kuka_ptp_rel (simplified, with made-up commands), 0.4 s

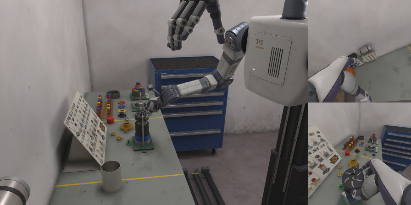R joints -24 38 7 112 -10 -80 130, 383 -536 979, 51 -15 -85, -26 -97 1, 41, tips 15 10 124, 15 87 126, 6 45 63, -10 42 56, -22 41 51. L joints 117 45 -76 101 85 -98 55, 530 191 1496, 0 0 -100, -100 0 0, 96, tips 15 12 123, 21 -106 124, 4 -106 125, -13 -107 122, -28 -104 102. Torso joints 915. Base. Camera 823 665 1589, -35 -85 -39, -92 38 -1

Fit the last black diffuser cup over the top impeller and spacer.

R: PTP_REL {A1 0.54, A2 -0.96, A3 -1.71, A4 -3.16, A5 -1.74, A6 2.61, A7 1.55}
R: GRIP(25.5)
L: PTP_REL {A1 -0.01, A2 0.12, A3 0.02, A4 0.19, A5 0.02, A6 0.00, A7 0.07}
